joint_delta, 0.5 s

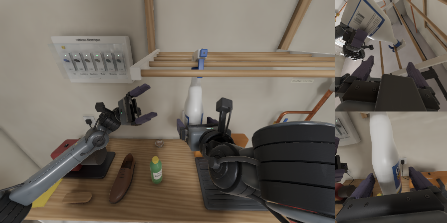R joints 110 27 -72 116 -84 -42 -22, 561 -23 519, 92 25 -29, 27 -96 0, 94. L joints 68 46 -57 88 17 52 -120, 578 135 580, -2 -84 54, 69 38 62, 94. Torso joints 476. Base. Head 10 32. Camera 248 15 752, 84 14 -53, 17 -99 0

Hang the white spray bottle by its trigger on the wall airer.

R665531371647501583696500 L499500500500501501499500 T501 B500500500
